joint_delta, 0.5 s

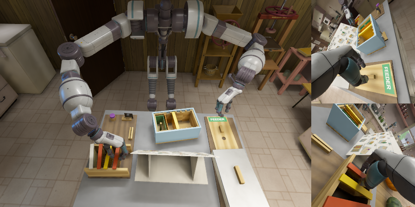R joints 100 48 -96 73 123 -50 -86, 834 -277 115, 28 -1 -96, 2 100 0, 26, tips 21 34 154, 30 81 155, 6 81 155. L joints 25 72 -13 122 77 -55 -34, 567 364 150, 22 14 -97, -47 88 2, 31, tips 21 -32 153, 30 -84 155, 6 -84 154. Torso joints 503. Base. Camera 1238 -70 954, -68 0 -73, 1 100 0

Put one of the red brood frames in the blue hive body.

R500500500500500500500474t501515498i500489499m500490499 L500500500500500500500499t500500500i500500500m500500500
